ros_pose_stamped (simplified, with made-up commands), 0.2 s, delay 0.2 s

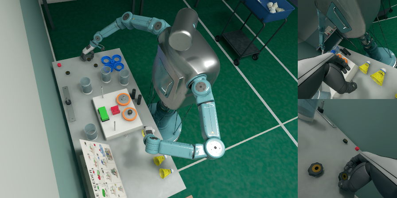R 489 -564 24, 0 0 -100, 100 0 0, 35, tips 15 22 124, 22 71 126, 4 72 125. L 361 298 223, 0 -1 -100, 28 96 -1, 41, tips 15 -19 124, 21 -75 126, 4 -74 125. Base. Camera 657 614 1330, -31 -42 -85, -91 40 13
right_pose: {position: {x: 0.4894, y: -0.5643, z: 0.0240}, orientation: {x: 0.707, y: 0.708, z: 0.000, w: 0.002}}
right_gripper: {position: 0.0349}
right_thumb: {thumb_x: 0.0153, thumb_y: 0.0215, thumb_z: 0.1242}
right_index: {index_x: 0.0215, index_y: 0.0713, index_z: 0.1256}
right_middle: {middle_x: 0.0039, middle_y: 0.0717, middle_z: 0.1253}
left_pose: {position: {x: 0.3607, y: 0.2980, z: 0.2225}, orientation: {x: -0.142, y: -0.990, z: 0.003, w: 0.000}}
left_gripper: {position: 0.0409}
left_thumb: {thumb_x: 0.0153, thumb_y: -0.0188, thumb_z: 0.1242}
left_index: {index_x: 0.0210, index_y: -0.0750, index_z: 0.1257}
left_middle: {middle_x: 0.0038, middle_y: -0.0744, middle_z: 0.1250}
base: {forward: 0.0000, left: 0.0000, turn_left: 0.000}

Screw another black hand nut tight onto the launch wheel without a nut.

right_pose: {position: {x: 0.4890, y: -0.5646, z: 0.0180}, orientation: {x: 0.707, y: 0.707, z: 0.000, w: 0.002}}
right_gripper: {position: 0.0220}
right_thumb: {thumb_x: 0.0154, thumb_y: 0.0272, thumb_z: 0.1242}
right_index: {index_x: 0.0215, index_y: 0.0621, index_z: 0.1257}
right_middle: {middle_x: 0.0039, middle_y: 0.0639, middle_z: 0.1253}
left_pose: {position: {x: 0.3606, y: 0.2980, z: 0.2225}, orientation: {x: -0.142, y: -0.990, z: 0.003, w: 0.000}}
left_gripper: {position: 0.0413}
left_thumb: {thumb_x: 0.0151, thumb_y: -0.0190, thumb_z: 0.1242}
left_index: {index_x: 0.0211, index_y: -0.0752, index_z: 0.1257}
left_middle: {middle_x: 0.0037, middle_y: -0.0743, middle_z: 0.1249}
base: {forward: -0.0002, left: -0.0001, turn_left: 0.000}
